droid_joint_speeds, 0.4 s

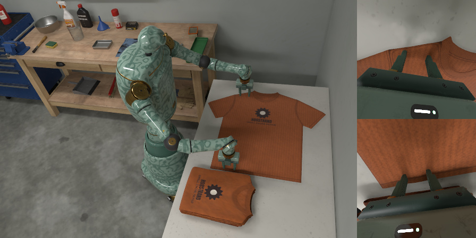R joints 56 33 -53 62 87 -101 -40, 557 -320 15, 1 0 -100, 100 1 1, 49. L joints 48 24 -32 63 75 -113 -39, 557 300 14, 1 0 -100, 100 -2 1, 49. Torso joints 352. Base. Camera 765 -1321 1486, -29 64 -71, 95 28 -14

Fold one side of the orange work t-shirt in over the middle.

[0.00, 0.00, 0.00, -0.01, 0.00, 0.00, -0.01, 0.61, -0.01, 0.00, 0.00, 0.01, 0.00, 0.00, 0.01, 0.61, 0.000, 0.000, 0.000, 0.000]
